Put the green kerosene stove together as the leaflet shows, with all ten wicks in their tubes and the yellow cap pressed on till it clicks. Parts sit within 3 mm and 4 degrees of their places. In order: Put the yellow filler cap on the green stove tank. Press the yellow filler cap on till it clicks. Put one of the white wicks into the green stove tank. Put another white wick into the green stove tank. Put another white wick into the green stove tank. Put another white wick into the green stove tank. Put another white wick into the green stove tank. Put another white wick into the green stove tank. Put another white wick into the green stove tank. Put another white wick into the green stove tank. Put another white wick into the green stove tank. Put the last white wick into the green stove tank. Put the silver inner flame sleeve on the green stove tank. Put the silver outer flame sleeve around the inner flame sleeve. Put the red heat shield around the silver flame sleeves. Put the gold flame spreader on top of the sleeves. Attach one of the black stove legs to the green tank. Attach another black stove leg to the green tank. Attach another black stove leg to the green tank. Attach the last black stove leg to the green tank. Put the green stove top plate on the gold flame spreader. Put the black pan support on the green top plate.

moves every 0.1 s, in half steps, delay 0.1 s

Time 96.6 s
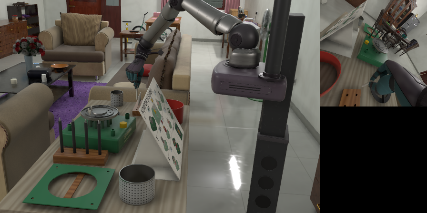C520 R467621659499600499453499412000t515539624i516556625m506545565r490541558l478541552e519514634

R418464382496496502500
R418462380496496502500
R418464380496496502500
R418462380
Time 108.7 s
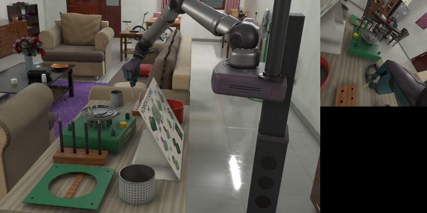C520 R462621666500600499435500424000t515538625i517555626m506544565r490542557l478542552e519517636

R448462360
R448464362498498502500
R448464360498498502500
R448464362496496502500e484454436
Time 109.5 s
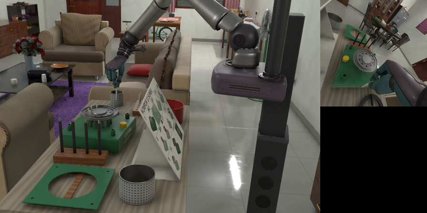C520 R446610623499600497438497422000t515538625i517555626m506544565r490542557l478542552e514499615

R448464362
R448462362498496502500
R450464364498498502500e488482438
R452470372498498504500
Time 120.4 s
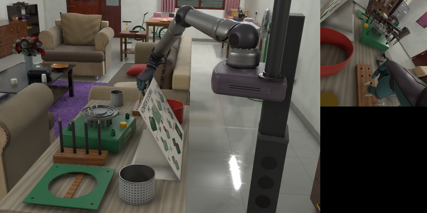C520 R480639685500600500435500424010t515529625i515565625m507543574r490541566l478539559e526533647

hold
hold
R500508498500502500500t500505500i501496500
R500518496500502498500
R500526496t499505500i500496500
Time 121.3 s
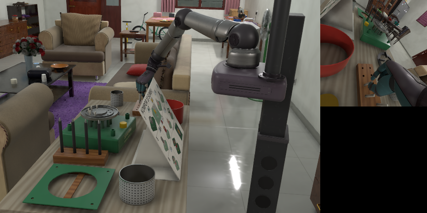C520 R479643684501600500434500425000t515537625i516558625m507543574r490541566l478539559e526536647

Rt500501500i500499500
Rt501505498i501495498m500500499r500500499
Rt501507497i501493497m500500497r500500497l501500497
hold
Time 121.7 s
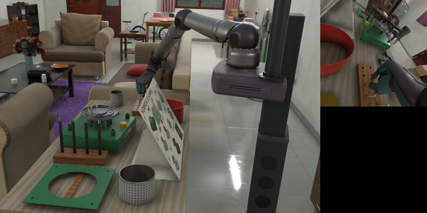C520 R479644684501600500434500425000t515539625i516557625m507543574r490541565l478539559e526536647

Rt500508498i501493498m500500497r500500497
R502496498m500500497r500500497l501501498
R502482498m500500497l500501498
R500464498t501507498m500500497r500500497l500500498
R498442496m500500497l500500498e506452494
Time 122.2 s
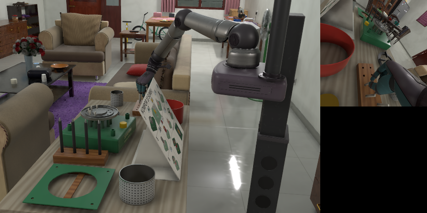C520 R480643684501600500434500425000t515539625i516556625m507544569r490541561l479540555e526535647

R494428486
R480422460m500500497r500501498l500501499
R462426430498498502500
R446436402
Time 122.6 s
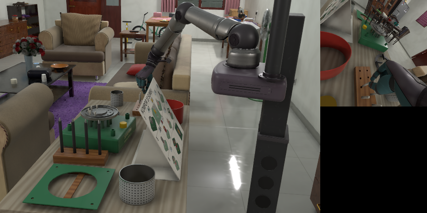C520 R478633682501600500434500425000t515539625i516556625m507544566r490541558l479540553e525524644

R436444386498496502500
R432452376498496502500e470428438
R432454372498496502500e472434438
R430456372498496502500e474440438
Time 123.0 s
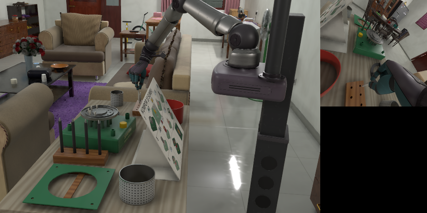C520 R468624665499600499436499424000t515539625i516556625m507544565r490541558l478540553e520512634

R430456372496496502500
R430456372
R430458372496496502500
R430458372
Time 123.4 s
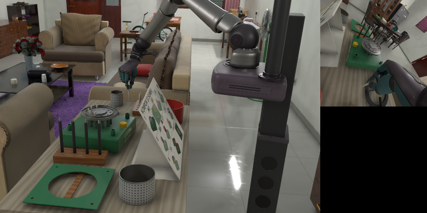C520 R457618645499600497437497422000t515539625i516556625m507544565r490541558l478540553e516504624

R430458372498496504500e482464438
R432456372e484466438
R432456374498496504500e484472440
R434458378e482478440
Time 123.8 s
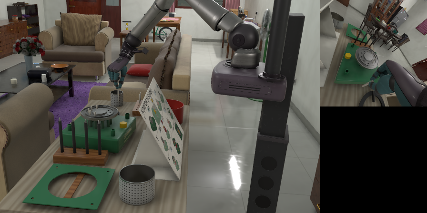C520 R448612627498600497438496421000t515539625i516556625m507544565r490541558l478540553e514500617

R436462384496496502500
R448480404
R462500426498498502500
R478522454
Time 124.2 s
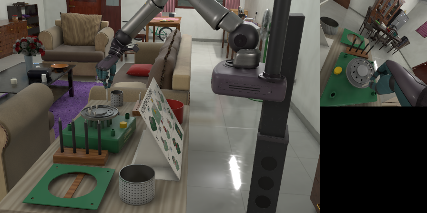C520 R438607609497600495440494420000t515539625i516556625m507544565r490541558l478540553e512497608

R488534476
R496530492
hold
R502506500
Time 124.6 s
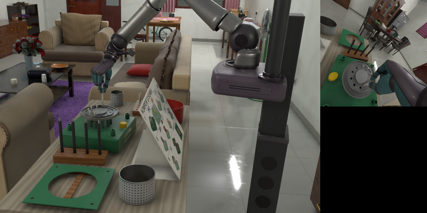C520 R435611603496600495440494420000t515539625i516556625m507544565r490541558l478540553e509500606

Rt502507498m500501499r499501499l500501499
hold
hold
hold
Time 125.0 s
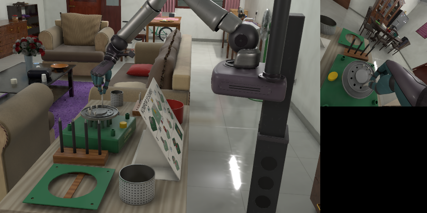C520 R435612603496600495440494420000t516539625i516556625m507545564r490542557l478541552e508500606

hold
hold
R504498502
R504498504
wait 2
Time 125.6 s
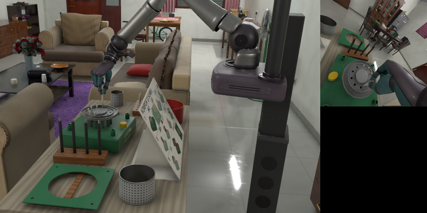C520 R435612603496600495440494420000t516539625i516556625m507545564r490542557l478541552e509500606

hold
hold
R504502500502500498500
R504504500504500496500
R504508500506500496500
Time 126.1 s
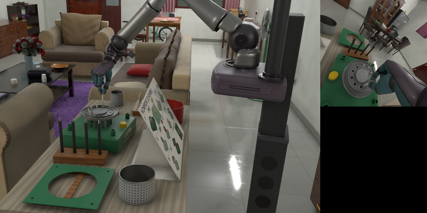C520 R435612604497600496440495420000t516539625i516556625m507545564r490542557l478541552e508500606

R504510498506500496500
R504514498
R504514500
R504512502
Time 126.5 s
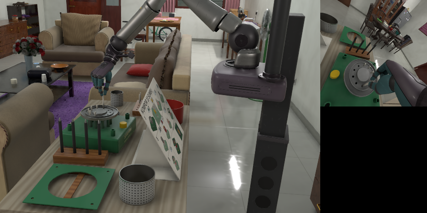C520 R435614603499600498440498420000t516539625i516556625m507545564r490542557l478541552e508501604

R502506502502500500500
hold
hold
hold
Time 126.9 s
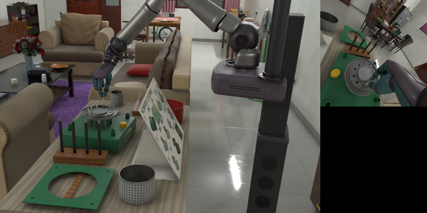C520 R435615604499600499440499420000t516539625i516556625m507545564r490542557l478541552e507501604

R502510500
R504524500
R504542500498500500500
R504554500e486540520
R502554500
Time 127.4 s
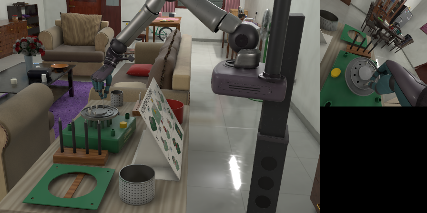C520 R436619604499600499440498420000t516539625i516556625m507545564r490542557l478541552e505505605

R502546502
R502528500
hold
hold
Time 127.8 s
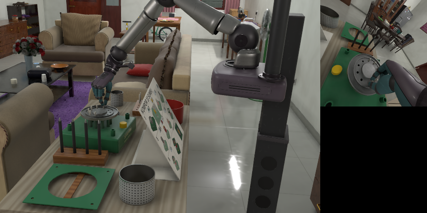C520 R436626604499600498440498420000t516539625i516556625m507545564r490542557l478541552e504509607

hold
hold
Rt500504499i500496499
Rt501500500i500499500
Rt500498500i500502500
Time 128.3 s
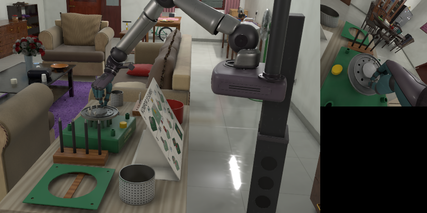C520 R436626604499600498440498420000t516539625i516557626m507545564r490542557l478541552e504509607

Rt500496500i500504500
Rt499490499i499509499m500500502r500500502l500500502
Rt499492500i499507500m500498504l501498503
Ri499503500m500499503r500498506l500499502
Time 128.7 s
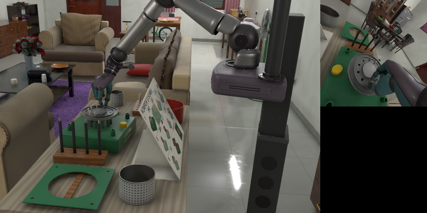C520 R436626604499600498440498420007t515532624i516563625m507545565r490542558l478541553e504509607

Rt500499500m500498505r500499504l501498503
Rr500500504l501498503
Rm500499504r500500502l501499503
R502490502r500500502
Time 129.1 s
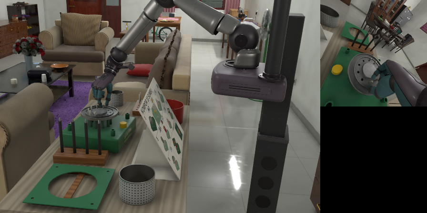C520 R436626604499600498440498420009t515530625i515564625m507542570r490541563l479539556e504509607

R502474502m499500502r500500502l500500502
R508464512m499501502r500500502
R516466532500502500500
R528480562500506500500r500499501
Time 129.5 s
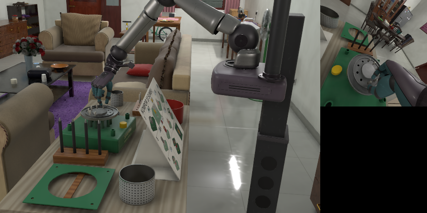C520 R436623604499600498440498420009t515530624i515564625m506542573r490541566l478538559e505506607

R540498596500510500500m500501501e522500546
R550510620500512500500e524512562
R558520636500512500500e526522570
R560522642500512500500e526528570
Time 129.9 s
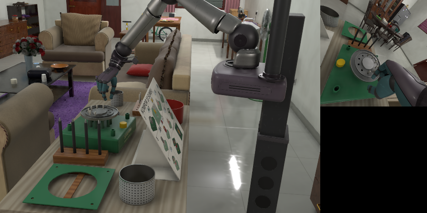C520 R440622616499600498437498422009t515530624i515564625m506543574r490540566l478538559e508506612

R562524644500512498500e526534570
R562524644502512498500e528538568
R562524644502514498500
R562524644502514500500
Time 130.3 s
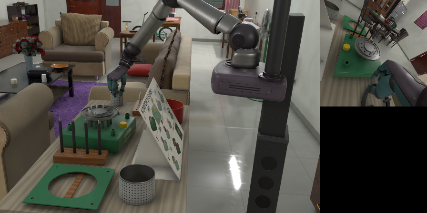C520 R449626638499600498432498427009t515530624i515564625m506543574r490540566l478538559e512510623

R560524642500514500500
R560524642500512500500
R562524642500512500500e536568568
R562524642502512500500e540572566
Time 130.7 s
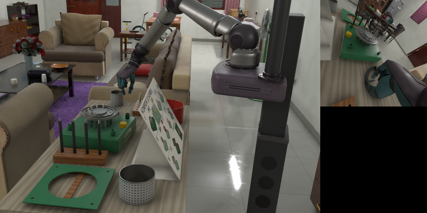C520 R457630660500600499427499432009t515530624i515564625m506543574r490540566l478538559e516518633

R562524642502514500500e544580566
R556522632502512498500e544586558
R550522614502510498500
R538524584500508500500
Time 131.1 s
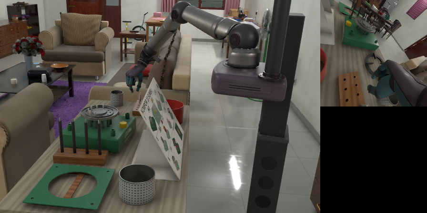C520 R466633683500600499422499437009t515530624i515564625m506543574r490540566l478538559e522530643

R524530552500506500500
R512530526
R506522510
hold
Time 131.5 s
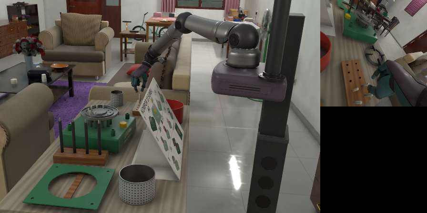C520 R470638694500600499420500440009t515530624i515564625m506543574r490540566l478538559e527541648

hold
hold
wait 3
R498496496
hold
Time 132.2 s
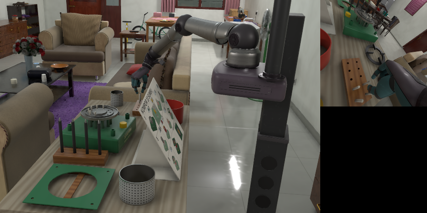C520 R471640694500600499420500440009t515530624i515564625m506543574r490540566l478538559e527543649

hold
R500498496
R502498496
hold
hold
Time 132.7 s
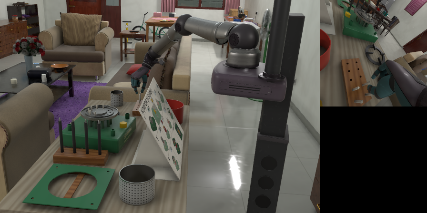C520 R470639694500600499420500440009t515530624i515564625m506543574r490540566l478538559e527542648

R502508496t500505500i501495500
R502516496502500500500
R502524496t500505500i501495500
R502524496t500505500i500495500
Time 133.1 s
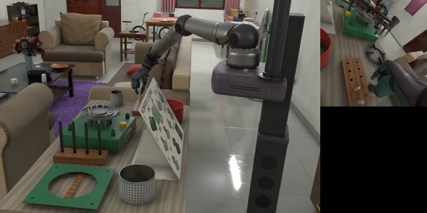C520 R470641694500600500420500440002t515534624i516559625m506543574r490540566l478538559e526543648

R502518496t500505500i500495500
Rt499505500i500495500
Rt500501500i501497500
Rt501505498i501494498m500500499r500500499l501501500
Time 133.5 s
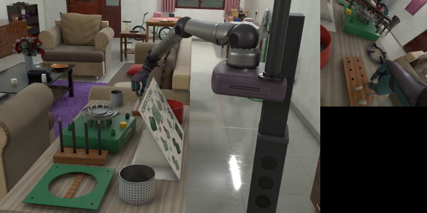C520 R470644694500600500420500440000t515537625i516556626m506543574r490540566l478538559e526545648

Rt501507497i501492497m500500497r500500497l501501498
Ri501494497
Rt501509498i501492498m500500497r500500497l501500497
Rt501509498m500500497r500500497
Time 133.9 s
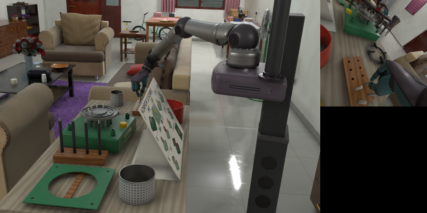C520 R470644694500600500420500440000t515538624i516555625m506544571r490540564l479539557e526545648

R502496498m500500497r500500497l500500498
R502482498m500500497r500500497l500500498
R500464498
R498440494m500500497r500501498l500501498
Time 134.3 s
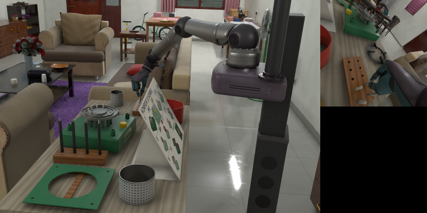C520 R471643694500600500420500440000t515538625i516555626m506544568r490540560l479539554e526545648

R496426482
R488422452500498502500
R478426418m500501499r500501499l500501499e480386462
R468436386498498502500e476384450
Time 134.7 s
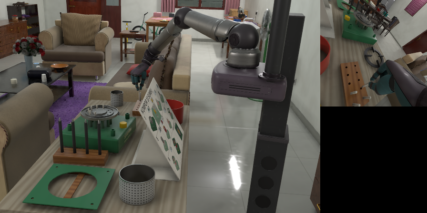C520 R469631689500600500420500440000t515538625i516555626m506544565r490541559l478541553e524530645

R460446368498498502500e476390442
R458452358498496502500r500501499e476400436
R458456356e478408434
R458458354e480416432
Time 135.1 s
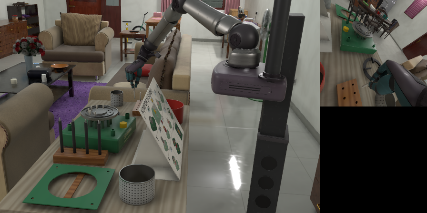C520 R463624671499600499421499439000t515538625i516555626m506545565r490542558l478541552e522517638

R458458354498498502500
R458458354498496502500
R458458354
R458458356498496502500
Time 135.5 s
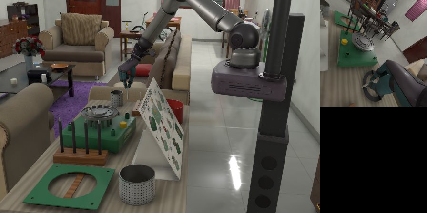C520 R457618649498600499422497437000t515538625i516555626m506545565r490542558l478541552e519504627

R458458354e494448434
R458458356498498502500
R458458356498498502500
R458458356498496502500
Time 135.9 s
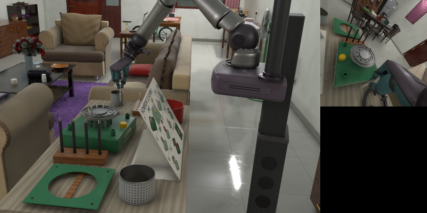C520 R450612626497600498423496436000t515539625i516555626m506545565r490542558l478541552e518495617

R458458356
R458458356498496502500
R460460358e496472436
R462464364498498502500
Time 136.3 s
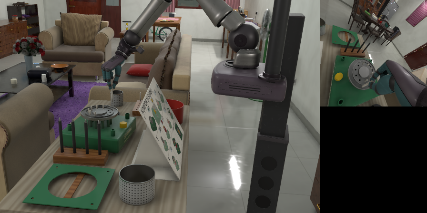C520 R444606604496600497424495435000t515539625i516556626m506545565r490542558l478541552e517489605

R464474376498498502500
R472504402
R480536428500498502500t502507498i502491497
R490554458
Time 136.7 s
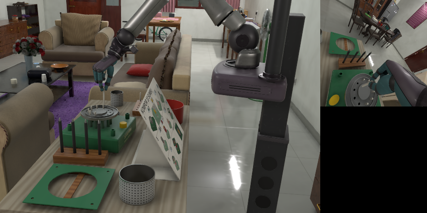C520 R438604584496600496425494434000t515539625i516556626m506545565r490542558l478541552e515487596

R496556480
R500538492
hold
hold
